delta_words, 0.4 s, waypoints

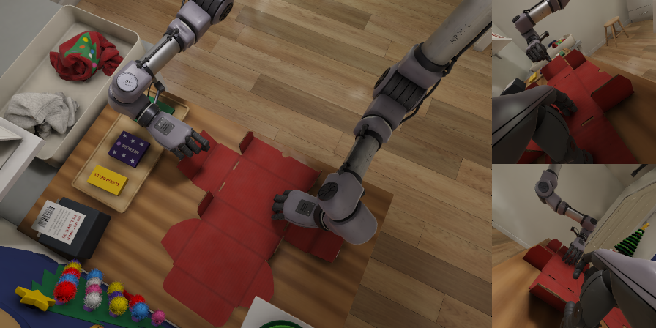R -159 825 337, 37 89 -25, 74 -45 -50, 25, tips 16 18 107, 23 73 110, 5 44 75, -11 40 66, -27 38 60. L 108 873 185, -1 100 0, 86 1 -51, 73, tips 15 -2 125, 24 -89 126, 5 -91 125, -15 -94 122, -38 -93 108. Base. Camera 890, -3 94 34, 100 3 0

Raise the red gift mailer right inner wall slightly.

R right 35 up 14 near 18 tipnear 2 tipright 3 close 6t500506500i500500500m500500500r500500499l500500500 L right 5 down 11 away 3 tipaway 0 open 3t500500501i500497500m500498501r500500500l500500500 B500500500
